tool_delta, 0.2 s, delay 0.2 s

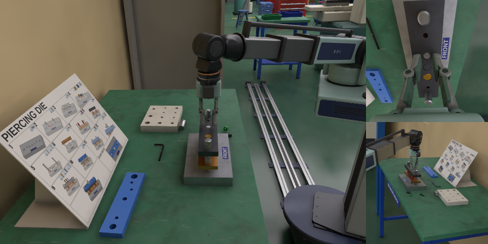R 63 417 807, 0 100 0, 100 0 -8, 21. Base. Camera 556, -2 46 89, 100 4 0

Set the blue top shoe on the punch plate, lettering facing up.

R445446485500500501516
